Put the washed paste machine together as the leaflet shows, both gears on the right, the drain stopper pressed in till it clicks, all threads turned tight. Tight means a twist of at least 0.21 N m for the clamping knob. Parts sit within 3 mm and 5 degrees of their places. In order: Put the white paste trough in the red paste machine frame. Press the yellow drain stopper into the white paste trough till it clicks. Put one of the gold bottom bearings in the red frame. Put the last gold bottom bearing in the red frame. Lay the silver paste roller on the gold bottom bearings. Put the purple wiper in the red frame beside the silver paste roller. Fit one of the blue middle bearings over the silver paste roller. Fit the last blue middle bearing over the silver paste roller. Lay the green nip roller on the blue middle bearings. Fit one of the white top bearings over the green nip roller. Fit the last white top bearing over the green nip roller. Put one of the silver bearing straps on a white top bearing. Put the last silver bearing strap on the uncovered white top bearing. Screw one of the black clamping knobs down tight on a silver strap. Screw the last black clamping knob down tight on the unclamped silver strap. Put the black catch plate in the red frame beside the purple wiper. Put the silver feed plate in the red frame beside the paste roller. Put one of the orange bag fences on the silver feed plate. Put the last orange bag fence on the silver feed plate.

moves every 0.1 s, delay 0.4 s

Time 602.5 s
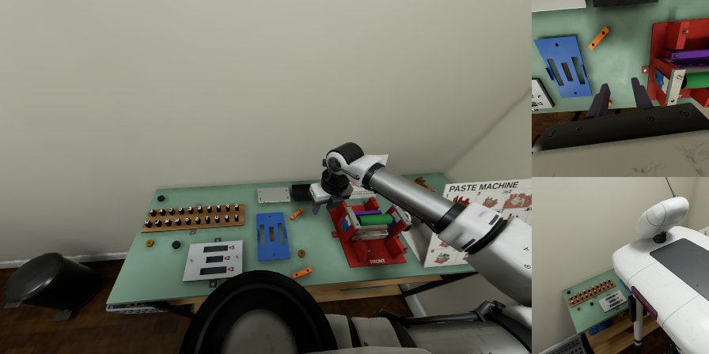C547 R544628330500600502597500525039e587559251

R438509502500485500500
R438510499500485500500
R438510497500485501500
R439509494500484501500
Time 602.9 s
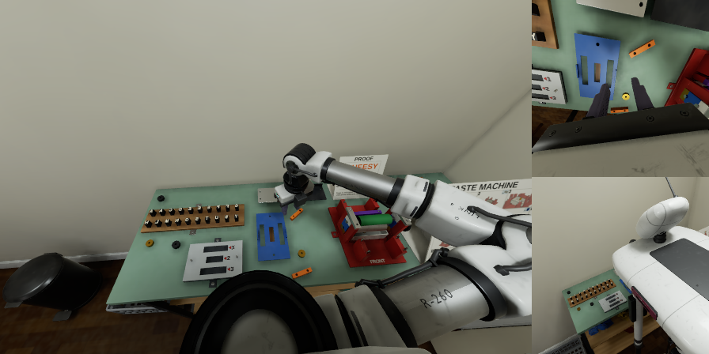C547 R519632333500600501589500546039e584559272

R439509491500484500500
R439509488500485500500
R440509486500485500500
R441509484499485500500
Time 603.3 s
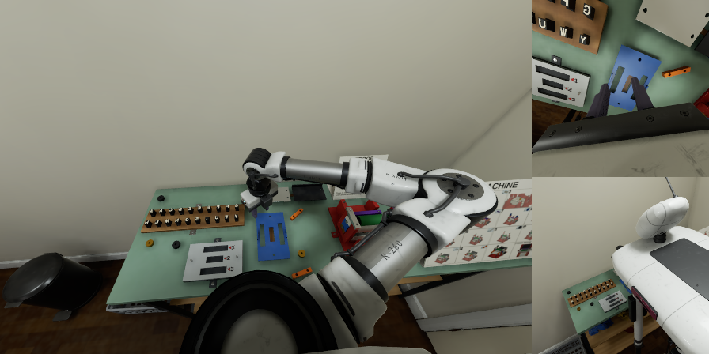C547 R493636333500600501577500564039e574562296

R441509483499485500500e444512539
R441509482500485500500e444512534
R441509482500485501500e440510528
R443509482500487501500e441511523
